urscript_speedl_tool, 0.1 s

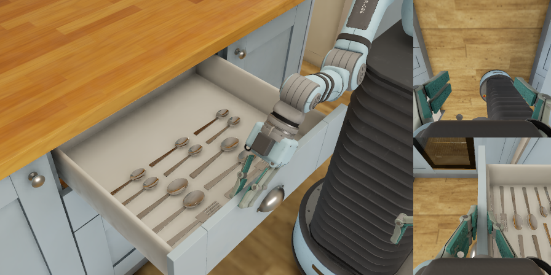R 90 715 566, -43 79 -44, -72 -1 69, 18. L 393 669 392, 0 100 0, -73 0 68, 120. Camera 847, 2 70 71, 100 -2 0

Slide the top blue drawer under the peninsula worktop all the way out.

speedl(in_tool([0.000, 0.000, 0.000, 0.00, 0.00, 0.00]), a=5) # right
rq_move(254) # right
speedl(in_tool([0.000, 0.000, 0.000, 0.00, 0.00, 0.00]), a=5) # left
rq_move(0) # left
